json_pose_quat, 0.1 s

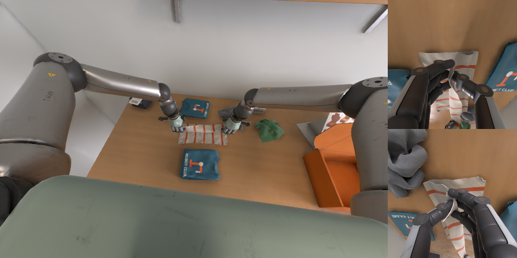R 576 -133 898, 15 14 -98, -99 0 -15, 0, tips 0 -4 143, 23 1 145, 0 11 148, -23 1 145. L 549 146 903, 14 -14 -98, 99 0 14, 0, tips 0 5 143, 23 -5 145, 0 -11 147, -23 -5 145. Base. Head 7 57. Camera 126 9 1572, 53 7 -84, 13 -99 0
{"right": {"position": [0.576, -0.133, 0.898], "rotation": [0.102, -0.708, 0.698, -0.002], "gripper": 0.000, "thumb": [0.000, -0.004, 0.143], "index": [0.023, 0.001, 0.145], "middle": [0.000, 0.011, 0.148], "ring": [-0.023, 0.001, 0.145]}, "left": {"position": [0.549, 0.146, 0.903], "rotation": [0.099, 0.707, 0.700, 0.002], "gripper": 0.000, "thumb": [0.000, 0.005, 0.143], "index": [0.023, -0.005, 0.145], "middle": [0.000, -0.011, 0.147], "ring": [-0.023, -0.005, 0.145]}, "base": [0.000, 0.000, 0.000], "head": [0.129, 0.999]}

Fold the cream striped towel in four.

{"right": {"position": [0.561, -0.135, 0.880], "rotation": [0.098, -0.710, 0.698, -0.007], "thumb": [0.000, 0.001, 0.141], "index": [0.023, 0.002, 0.145], "middle": [0.000, 0.002, 0.144], "ring": [-0.023, 0.002, 0.145]}, "left": {"position": [0.533, 0.144, 0.884], "rotation": [0.100, 0.704, 0.703, 0.011], "thumb": [0.000, 0.001, 0.141], "middle": [0.000, -0.005, 0.145]}, "head": [0.130, 0.998]}
